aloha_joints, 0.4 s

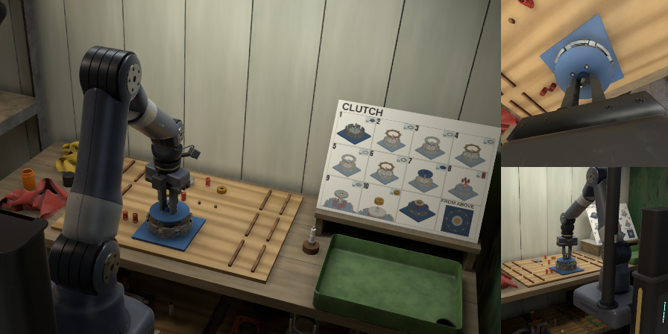R joints 0 27 100 0 51 14, 452 0 88, 2 0 -100, -24 -97 -1, 22. Torso joints 447. Base. Camera -720 -532 938, 84 23 -49, 29 -95 6
[0.001, 0.474, 1.754, 0.002, 0.892, 0.245, 0.20, 0.447, 0.000, 0.000, 0.000]

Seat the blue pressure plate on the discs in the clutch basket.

[0.004, 0.436, 1.736, 0.006, 0.942, 0.239, 0.17, 0.448, 0.000, 0.000, 0.000]
